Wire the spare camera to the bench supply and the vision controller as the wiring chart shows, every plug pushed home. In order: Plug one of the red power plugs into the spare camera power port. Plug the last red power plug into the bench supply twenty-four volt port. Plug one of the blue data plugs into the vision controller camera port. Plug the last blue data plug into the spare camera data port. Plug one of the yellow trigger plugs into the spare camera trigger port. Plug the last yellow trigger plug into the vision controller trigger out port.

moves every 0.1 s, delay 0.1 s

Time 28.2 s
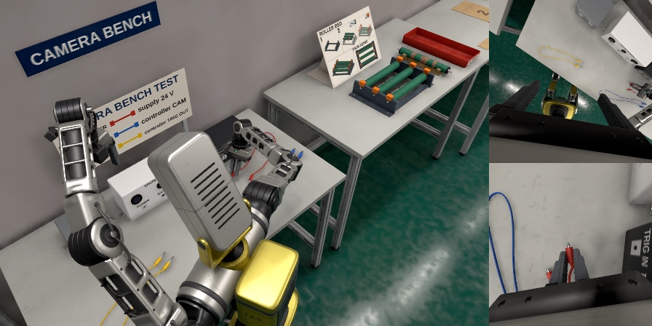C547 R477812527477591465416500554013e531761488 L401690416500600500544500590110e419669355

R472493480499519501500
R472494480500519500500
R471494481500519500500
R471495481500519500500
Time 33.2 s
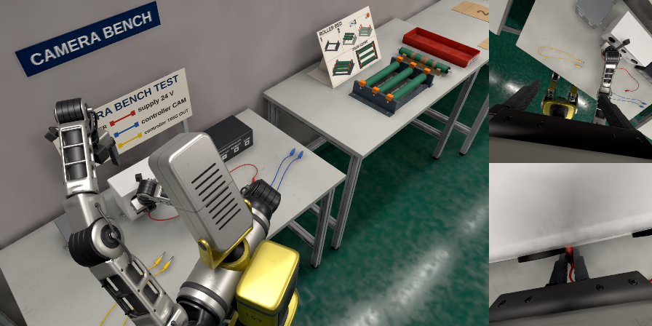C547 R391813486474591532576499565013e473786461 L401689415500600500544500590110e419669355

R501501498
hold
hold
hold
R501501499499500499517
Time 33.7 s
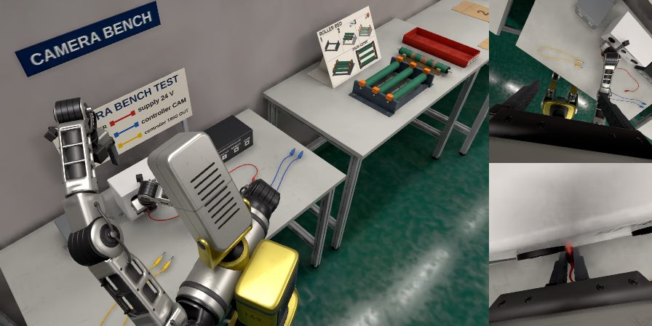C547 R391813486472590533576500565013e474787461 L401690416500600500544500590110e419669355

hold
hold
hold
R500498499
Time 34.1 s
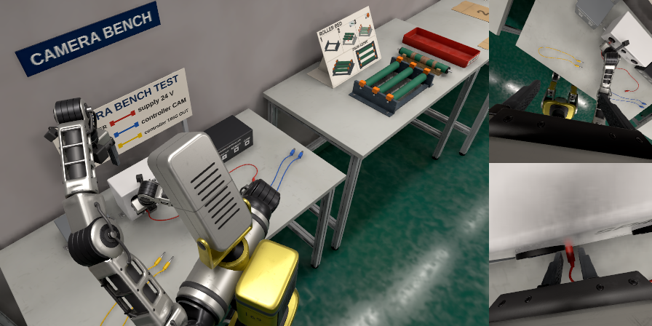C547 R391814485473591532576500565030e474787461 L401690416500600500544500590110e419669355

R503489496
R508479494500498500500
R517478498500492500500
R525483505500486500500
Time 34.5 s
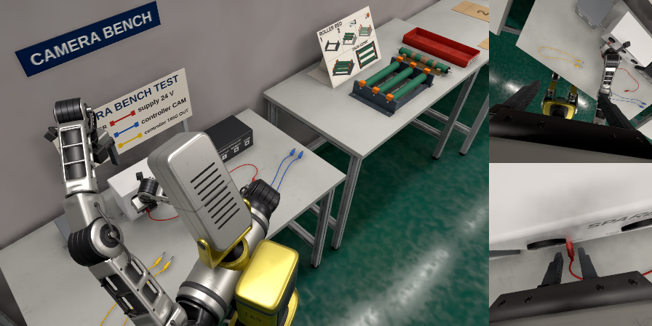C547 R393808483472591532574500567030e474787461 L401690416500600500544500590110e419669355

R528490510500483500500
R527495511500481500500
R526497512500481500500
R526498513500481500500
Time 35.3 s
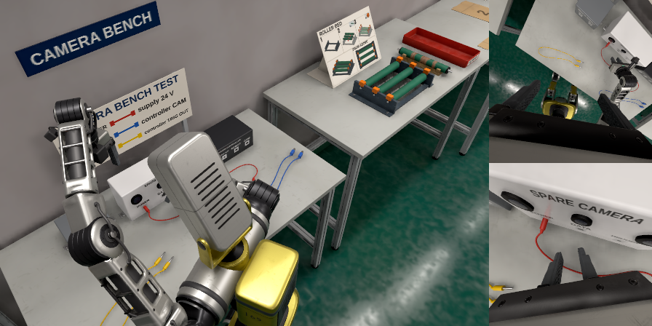C547 R416803492459590513530500595030e501785474 L401690416500600500544500590110e419669355

R527499512500482500500
R527500512500482500500
R527500513500481500500
R528501513500481500500
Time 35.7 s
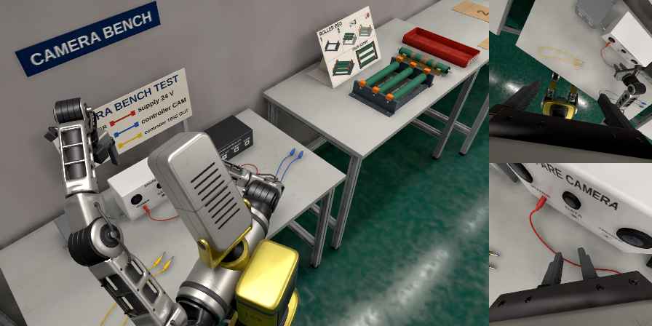C547 R428802496457591502503499600030e515781478 L401690416500600500544500590110e419669355

R528501512500481499500
R528502512500482499500
R528502512500482500500e518491501
R528502512500481500500e516492501
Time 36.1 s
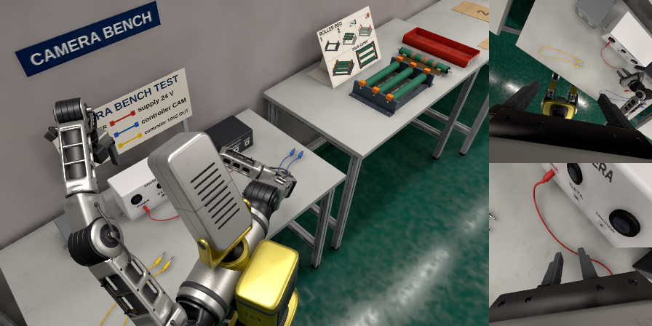C547 R441803501459591490475500597030e526775480 L401690416500600500544500590110e419669355

R528502513500481500500e513491502
R528503513500481499500
R528503512500481499500
R529503512500481500500
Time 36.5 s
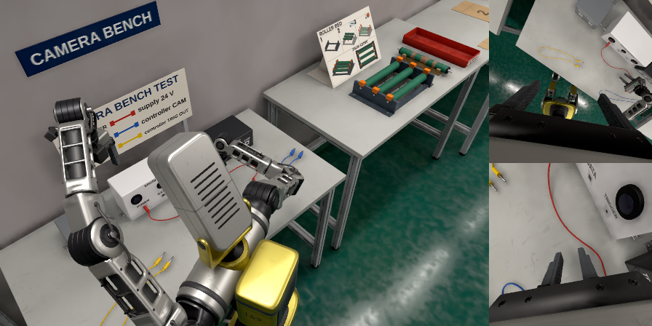C547 R454804506464591477446500584030e533770481 L401690416500600500544500590110e419669355

R529503513500481500500
R529504513500482500500
R529504513500482499500
R529504512500481499500
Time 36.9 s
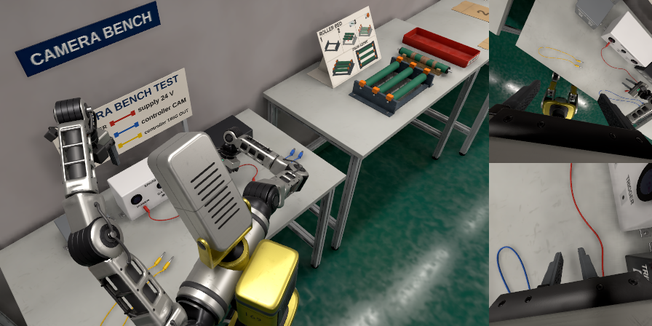C547 R466805511470590469428500569030e536767482 L401690416500600500544500590110e419669355

R529504513501481500500
R529505513501481500500e508481507
R529505513500481500500e507479509
R529506513500481499500e504483507
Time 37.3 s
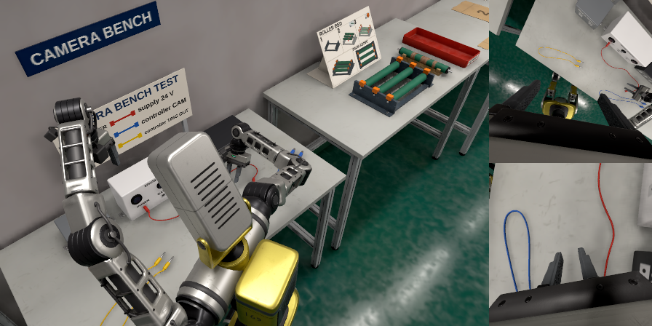C547 R480807516481591462410500543030e540759485 L401690416500600500544500590110e419669355

R529506514500481500500e503482507
R529506514500481500500e502481507
R529506513500482500500e500486506
R527505513501483500500
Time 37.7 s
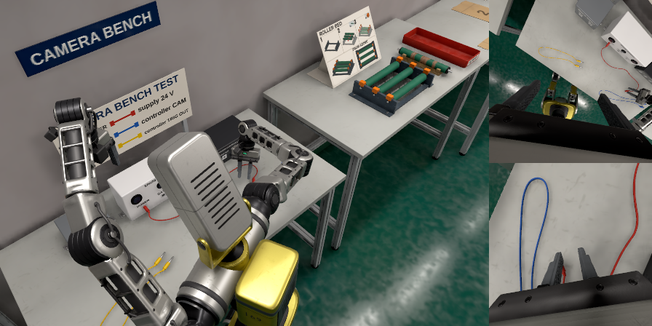C547 R491810521491590458402500520030e540754487 L401690416500600500544500590110e419669355

R521504510501487500500
R514503507500491499500
R507502503500495499500
hold
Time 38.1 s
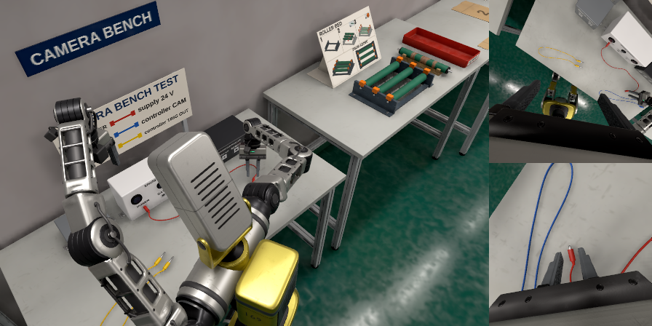C547 R499811524499591458400500503030e540751488 L401690416500600500544500590110e419669355

hold
hold
R500508501
R500516502
R500519501
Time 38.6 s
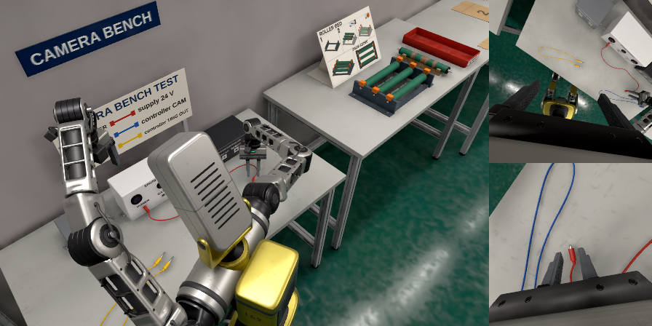C547 R499812524499591458400500502030e540751488 L401690416500600500544500590110e419669355

R500517501
R500515500
R499512500
R500508500
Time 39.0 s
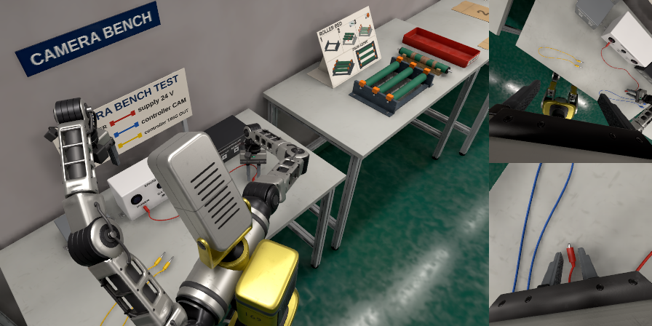C547 R499820525499591458400500502030e537755488 L401690416500600500544500590110e419669355

hold
hold
hold
R499500500500500500470
hold
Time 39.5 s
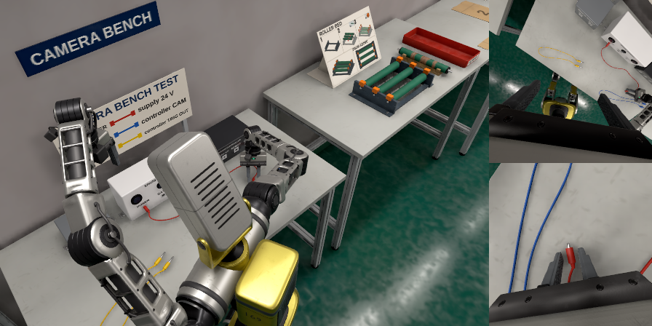C547 R499822525499591458400500502030e537755488 L401690416500600500544500590110e419669355

hold
hold
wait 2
R499488499
R495477496500503500500
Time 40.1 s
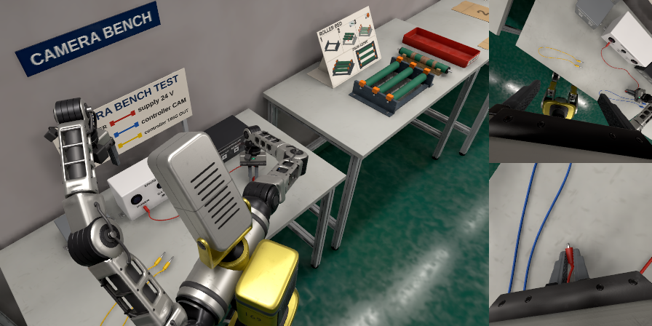C547 R499821525499591458400500502013e537754488 L401690416500600500544500590110e419669355

R482477488500509500500
R469485480500515500500
R463491476500519500500
R462493475499520500500e502509495
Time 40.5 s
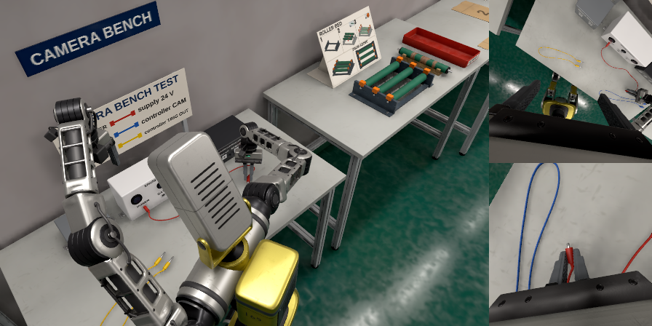C547 R492814520494591459401500514013e540754487 L401690416500600500544500590110e419669355

R462494476499519501500e500507497
R462494476500519501500
R462494476500519500500
R462494477500519500500
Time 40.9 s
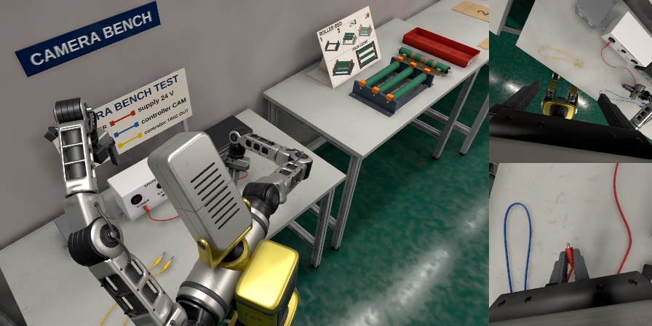C547 R475811511483591462409500542013e540757485 L401690416500600500544500590110e419669355

R462495477500520501500
R462496476499520501500
R462496477499519500500
R462496477500519500500
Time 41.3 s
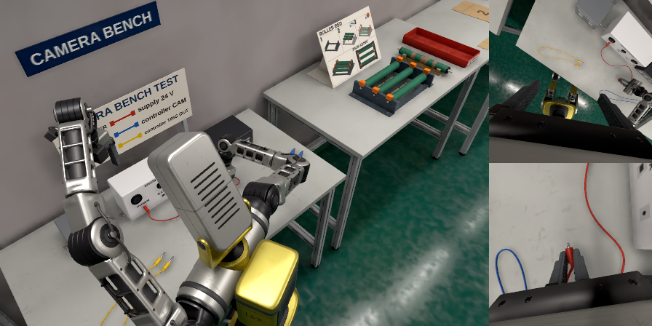C547 R456809500471591469427500568013e536762485 L401690416500600500544500590110e419669355

R463497477500520501500
R463498477500520501500
R463498477500519500500
R463498478500519500500
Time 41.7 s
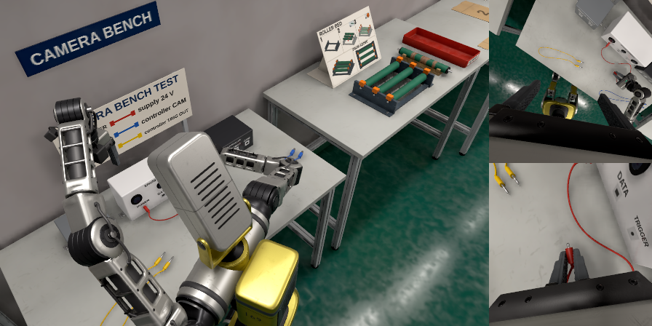C547 R440807491464591479449500586013e528767486 L401690416500600500544500590110e419669355

R463498478500519500500
R464499477500519500500
R464499477500519501500
R464499477499520501500
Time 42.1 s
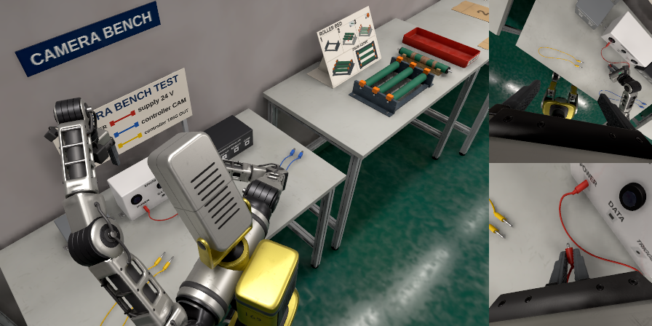C547 R423807482460591490475500597013e514776483 L401690416500600500544500590110e419669355

R463499478499520500500
R464499478500519500500e457519479
R464500478500519500500
R464501477500519500500
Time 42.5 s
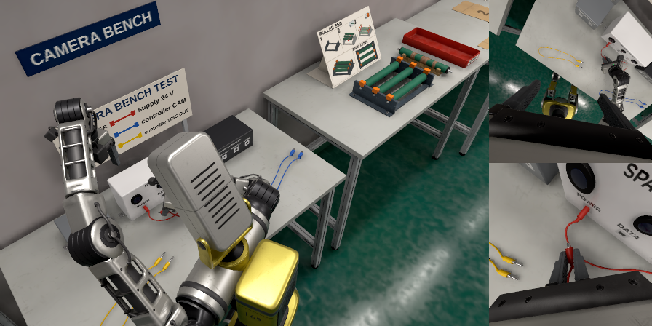C547 R407807473458591501503500600013e495783476 L401690416500600500544500590110e419669355

R464501477500519500500
R465502477500519500500
R465502477500519500500
R465502477500519501500
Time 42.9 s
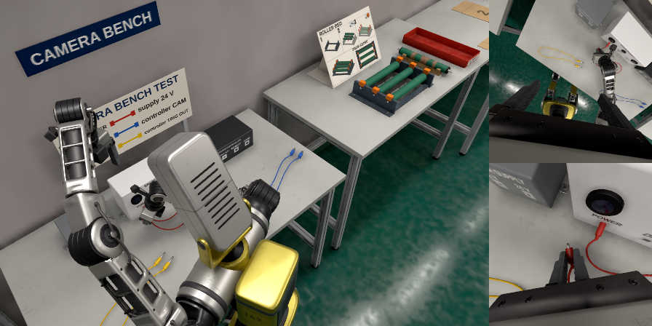C547 R394807465460591511528500596013e481785468 L401690416500600500544500590110e419669355

R465503477501519501500
R465503477500519500500
R465503477500519500500
R466504478500518501500
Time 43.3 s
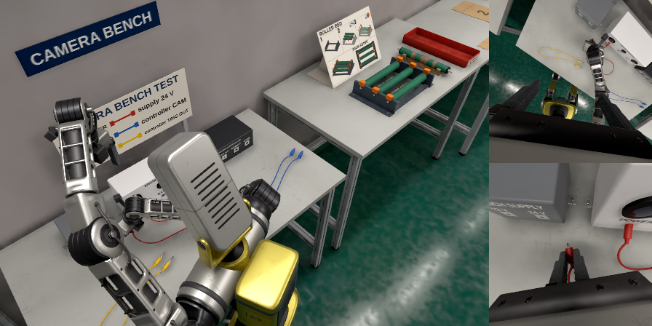C547 R376808455466591524557500582013e460782452 L401690416500600500544500590110e419669355

R467506482500517501500
R469508488500515500500
R475510497500509500500
R482510505499504501500
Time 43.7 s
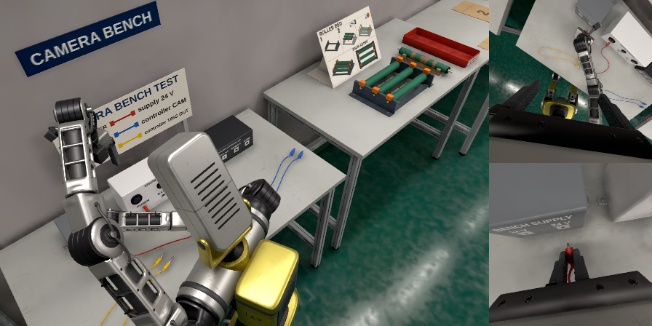C547 R363811449472591531573499568013e449775443 L401690416500600500544500590110e419669355

R491507507
hold
hold
hold
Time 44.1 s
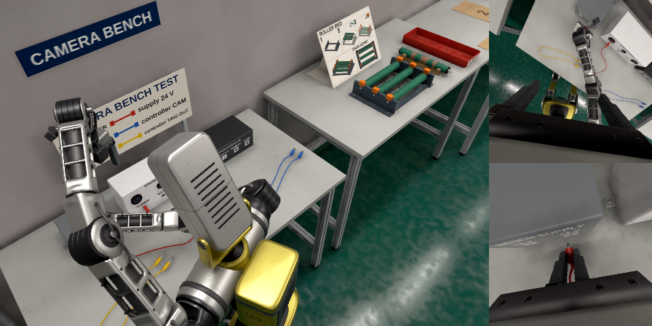C547 R359813451472591532576500565013e445771441 L401690416500600500544500590110e419669355

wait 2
R500501501
R500501504
R500500506
R499500506
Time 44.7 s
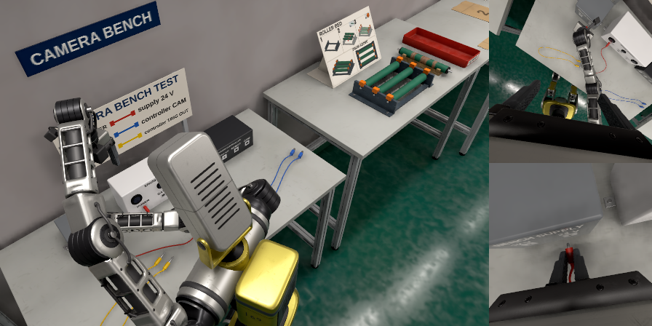C547 R359814451472591532576500565013e445771441 L401690416500600500544500590110e419669355

R498500505
R497500505
R497500505501500500500
R497500505
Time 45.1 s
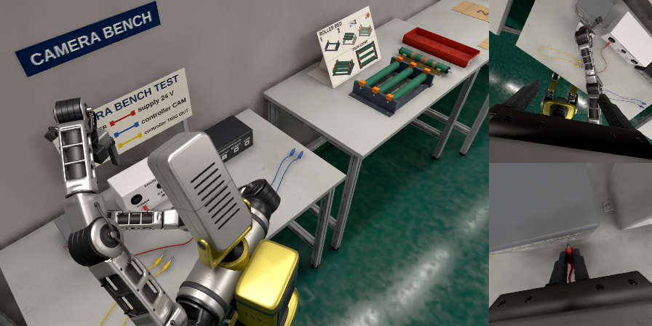C547 R358814454472591532576500565013e445770442 L401690416500600500544500590110e419669355

R496500504
R495500505
R495500505
R494501506
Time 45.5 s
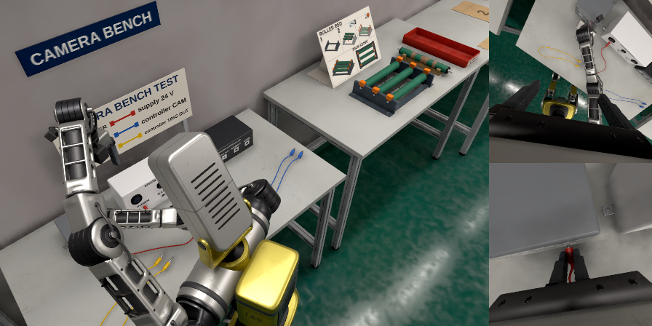C547 R357814455473591532576499565013e444769442 L401690416500600500544500590110e419669355

R493501507
R493501507
R494501506
hold
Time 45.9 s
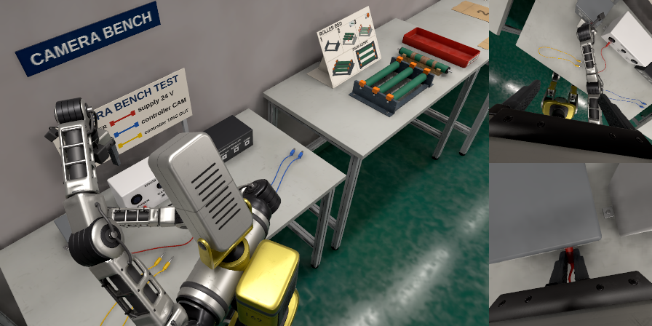C547 R356813456474591532576499565013e443767442 L401689415500600500544500590110e419669355

hold
R498501502
R500501500
R501501499
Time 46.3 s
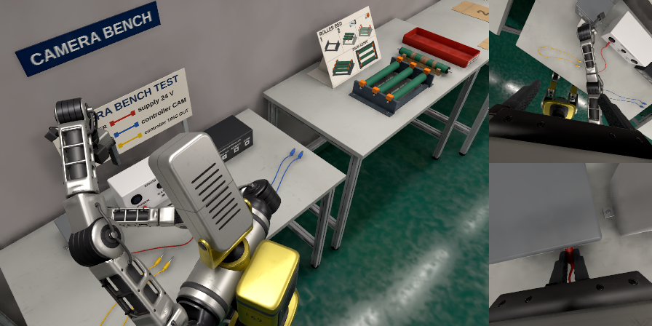C547 R356813456474591532576499565013e443767442 L401690416500600500544500590110e419669355

hold
hold
R501501499499500499517
hold
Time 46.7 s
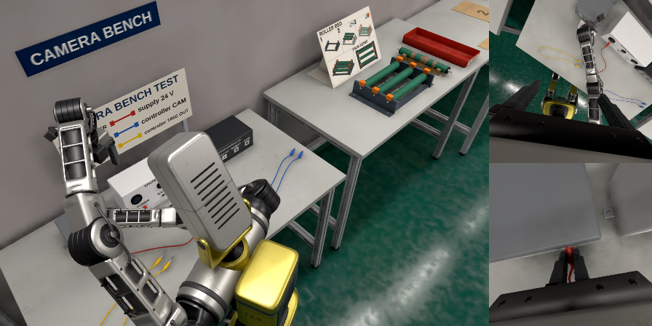C547 R356814456472590533576500565013e444768442 L401690416500600500544500590110e419669355

R500499500500500500500
hold
R500499500
R503492497
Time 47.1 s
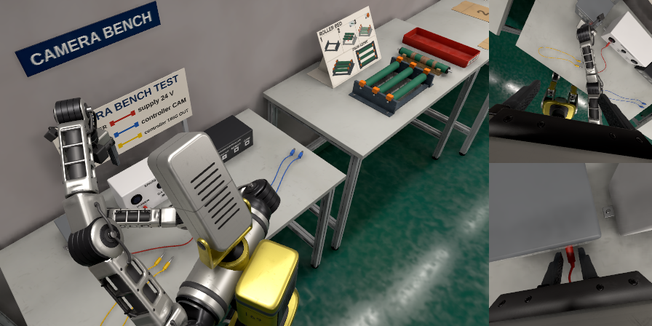C547 R357814456473591532576500565030e444768442 L401690416500600500544500590110e419669355

R506483493
R511475488
R515474484
R515479485
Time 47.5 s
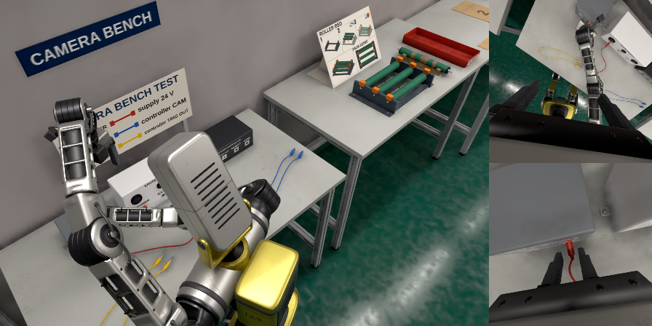C547 R360806452472591532576500565030e446771443 L401690416500600500544500590110e419669355

R511487489
R506495494
hold
hold
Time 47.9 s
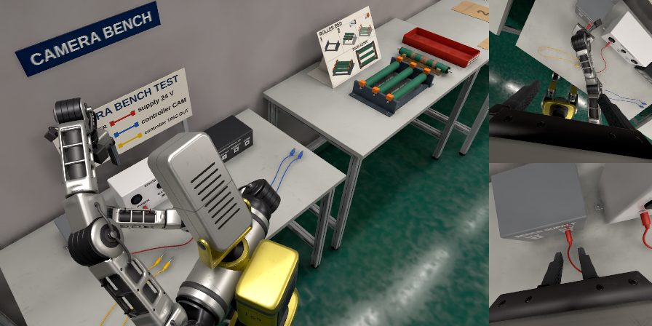C547 R364801448473591532576500565030e447772442 L401690416500600500544500590110e419669355

hold
hold
B498500496
B495500489
B492500480
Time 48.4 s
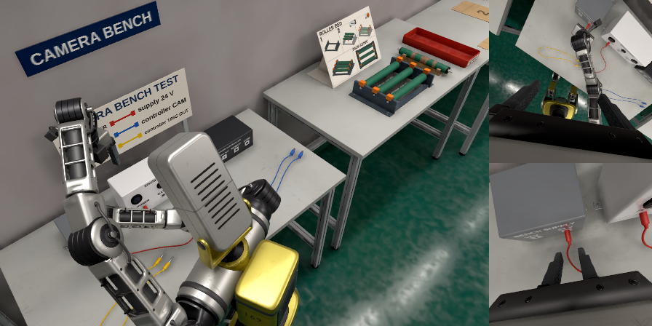C547 R365801449473591532577500564030e448772443 L402690417500600500545500589110e420669356

R501499500 B489500472
R501500501 B485501464
R501500501 L501500501 B482501457
B479501450
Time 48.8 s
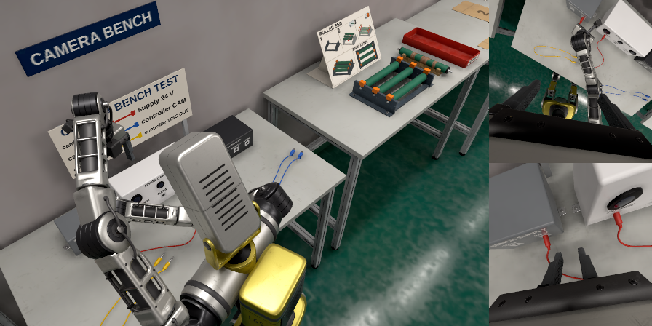C547 R379801459477591535583500556030e461772444 L412690423500600500554500584110e424669360

B477501444
R501500501 B474501438
B472502433
B470502428
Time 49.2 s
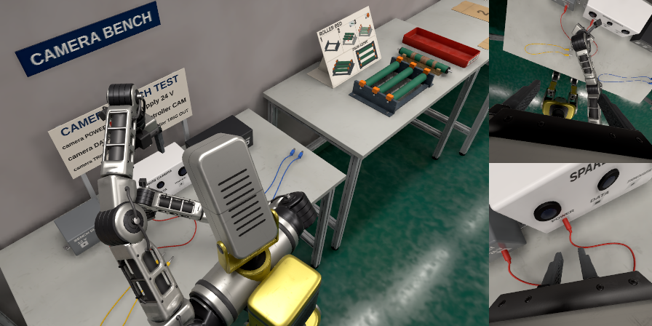C547 R407801472483591539592500540030e484773443 L432690431500600500568500573110e432669367

B469502424
L500500500 B468502420
B467503418
B465503416
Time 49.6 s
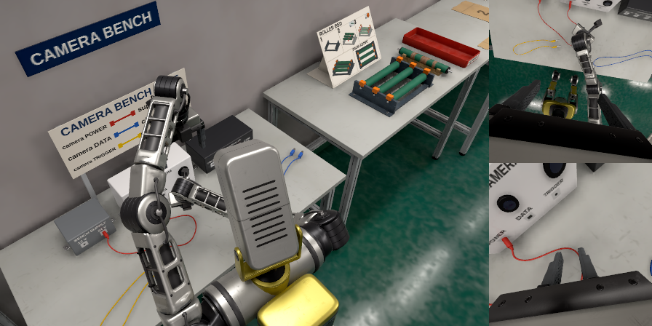C547 R439801481491591541598500521030e505773438 L456690435500600500582500558110e441669372

B465503416
B465503416
B466503417
R500500500 B466502418
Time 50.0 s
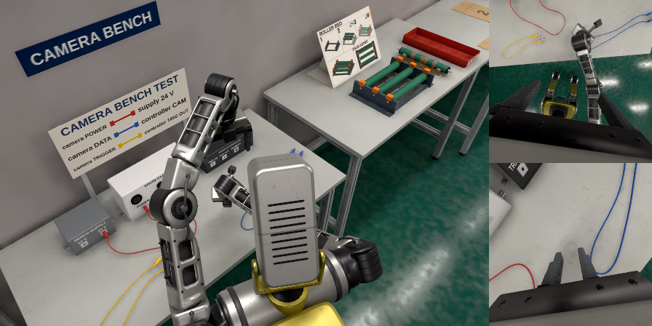C547 R481801483502591542600500496030e534773424 L485690434500600500593500536110e456669376

B467502420
B469502423
B471502427
B472502432
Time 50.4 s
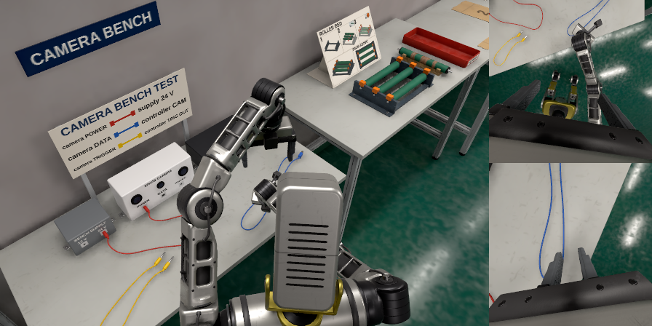C547 R523801473513591540595500470030e562773400 L515690425500600500599500510110e473669377

B474502438
R499500500 B477501444
B480501450
B482501457
